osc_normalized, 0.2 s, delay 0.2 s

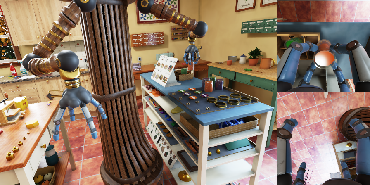R 376 -506 155, 0 0 -100, 0 100 0, 195, tips 0 -110 179, 109 0 179, 0 109 179, -109 0 179. L 118 840 189, 0 -1 -100, 96 28 0, 61, tips 0 41 179, 39 0 178, -1 -40 178, -42 0 179. Base. Camera 1030 -733 505, -71 62 -33, 68 73 -9

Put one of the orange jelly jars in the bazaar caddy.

[0.000, 0.000, 0.000, 0.000, 0.000, 0.000, -1.00, 0.000, 0.000, 0.000, 0.000, 0.000, 0.000, 0.000, 0.000, 0.000, 0.000, 0.000, 0.000, -0.101, 0.052, -0.076, 0.000, 0.000, 0.000, 0.53, 0.000, 0.000, 0.000, 0.000, 0.000, 0.000, 0.000, 0.000, 0.000, 0.000, 0.000, 0.000, 0.000, 0.000, 0.000]
